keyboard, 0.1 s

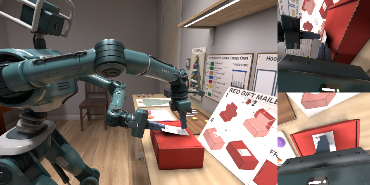R 190 282 621, 18 98 1, 6 0 -100, 0. L 96 291 617, 97 23 3, -23 97 -3, 0. Base. Camera 398, 0 22 98, 100 1 0

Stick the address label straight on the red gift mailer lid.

R> a1 f2 w1 L> x1
